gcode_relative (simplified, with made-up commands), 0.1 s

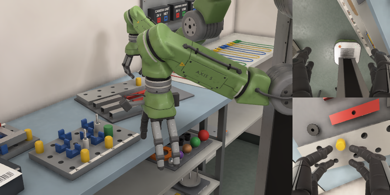R 235 -683 74, 0 1 -100, 99 13 0, 35, tips 18 -26 146, 18 25 146, -18 25 146, -18 -25 146. L 373 108 154, 0 0 -100, 0 -100 0, 126, tips 18 74 147, 18 -74 147, -18 -74 147, -18 74 147. Base. Camera 603 868 606, -24 -90 -38, -96 26 -2

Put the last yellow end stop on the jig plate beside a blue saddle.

T1 G91 G1 X-0.7 Y0.3 Z-5.2 A-0.1 B-0.2 C0.1 S35.2
